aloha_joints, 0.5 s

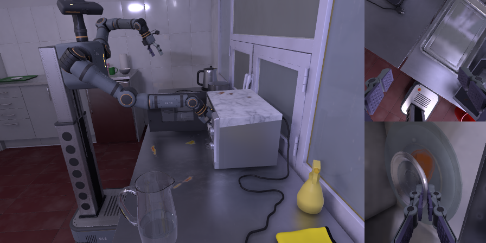R joints 45 -2 43 -2 -45 92, 776 -196 86, 67 1 -74, -74 1 -67, 5. L joints 19 123 130 106 -70 -106, 424 344 441, 41 15 -90, 57 -81 12, 106. Torso joints 770. Camera 569 -1329 597, 0 93 -37, 100 -2 -6
[0.339, 2.155, 2.277, 1.854, -1.225, -1.848, 1.00, 0.780, -0.032, 0.748, -0.029, -0.793, 1.603, 0.05, 0.770]

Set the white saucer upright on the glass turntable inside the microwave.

[0.331, 2.167, 2.274, 1.860, -1.213, -1.851, 1.00, 0.804, -0.030, 0.674, -0.022, -0.747, 1.603, 0.16, 0.770]
